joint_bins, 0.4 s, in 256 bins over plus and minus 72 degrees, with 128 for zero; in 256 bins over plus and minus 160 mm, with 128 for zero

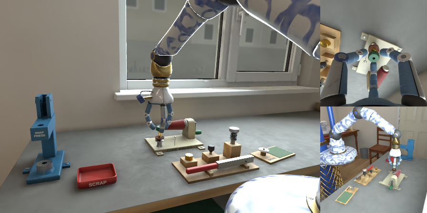R joints 10 50 3 74 -4 56 19, 626 -78 90, 0 -1 -100, 91 -41 0, 35, tips 0 -25 146, 22 13 146, -23 13 146. Torso joints 503. Base. Camera 58 356 325, 78 -59 -22, -60 -80 3

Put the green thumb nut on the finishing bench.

116 129 108 128 146 128 203 63 128 128 128 128 128 128 128 128 128 128 128 128 128
